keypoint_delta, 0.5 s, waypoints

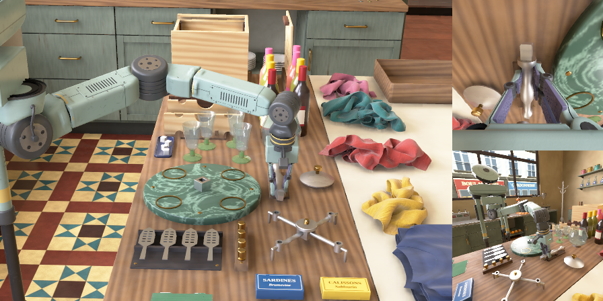R 157 826 1580, 0 98 17, -100 0 2, 19. Base. Camera 858, 1 42 91, 100 -2 0

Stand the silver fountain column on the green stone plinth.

R478416531486501434525501425 B500500500
